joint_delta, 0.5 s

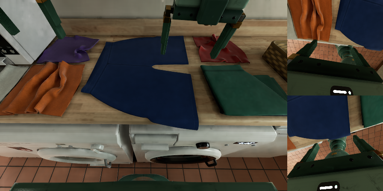R joints 135 32 -98 108 -94 110 -135, 411 -109 1152, 2 2 -100, -12 -99 -2, 110. L joints 145 48 -111 102 162 -122 86, 447 255 1181, 2 2 -100, -12 -99 -2, 110. Torso joints 295. Base. Head 0 54. Camera 156 0 1321, 58 0 -81, 0 -100 0

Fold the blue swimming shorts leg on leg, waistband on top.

R493519492462467484638500 L444475562458450470333500
